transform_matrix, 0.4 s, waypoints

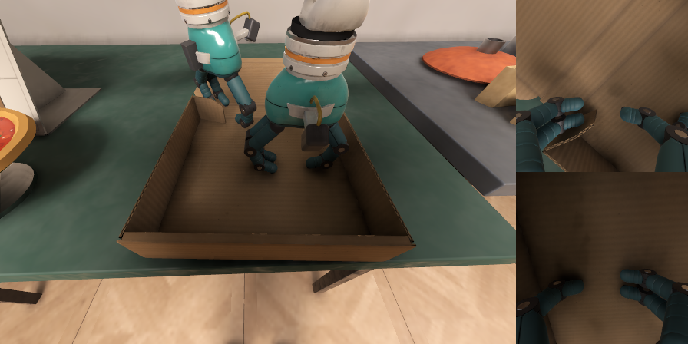R 377 -53 2, 1 1 -100, 2 100 1, 45, tips 0 -31 130, 12 30 130, -12 31 131. L 491 52 24, 12 -8 -99, -75 -66 -4, 45, tips 0 31 130, 12 -31 130, -12 -30 131. Base. Head 0 50. Camera 184 0 218, 64 0 -76, 0 -100 0
right matrix: -1.000 0.022 0.008 0.377 0.022 1.000 0.008 -0.053 -0.008 0.008 -1.000 0.002; gripper: 0.045; thumb: 0.000 -0.031 0.130; index: 0.012 0.030 0.130; middle: -0.012 0.031 0.131
left matrix: 0.649 -0.752 0.117 0.491 -0.749 -0.658 -0.075 0.052 0.133 -0.039 -0.990 0.024; gripper: 0.045; thumb: 0.000 0.031 0.130; index: 0.012 -0.031 0.130; middle: -0.012 -0.030 0.131
base: 0.000 0.000 0.000
head: 0.000 0.871

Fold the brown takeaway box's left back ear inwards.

right matrix: -1.000 0.027 0.008 0.376 0.027 1.000 -0.006 -0.053 -0.008 -0.006 -1.000 -0.005; gripper: 0.047; thumb: 0.000 -0.031 0.131; index: 0.012 0.034 0.133; middle: -0.012 0.032 0.133
left matrix: 0.431 -0.900 0.060 0.461 -0.900 -0.434 -0.049 0.065 0.070 -0.033 -0.997 0.024; gripper: 0.044; thumb: 0.000 0.033 0.131; middle: -0.012 -0.028 0.130
